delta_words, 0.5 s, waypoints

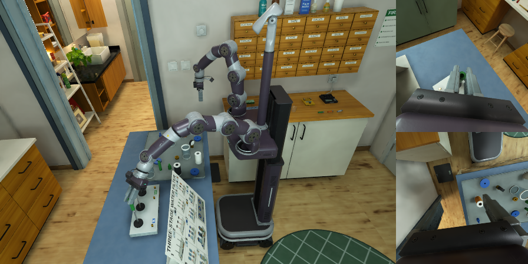R -31 810 1554, 0 100 0, 2 0 -100, 94. L -380 887 698, -44 70 -56, -78 0 62, 16. Base. Camera 1111, -4 59 81, 100 6 0

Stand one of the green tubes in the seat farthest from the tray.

R right 0 L down 58 close 6 B500500500
